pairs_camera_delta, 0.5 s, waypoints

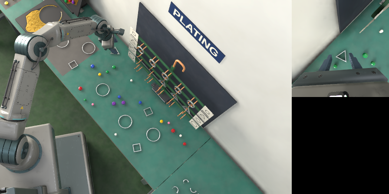R -158 -262 1579, 26 29 92, 1 95 -30, 55. Base. Camera 1485, 9 -30 -95

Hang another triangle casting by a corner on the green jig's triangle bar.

position x=-3 y=+11 z=+34 rotation rx=+0.2 ry=-0.2 rz=+0.0 | base forward=+0 left=+0 turn_left=+0.0
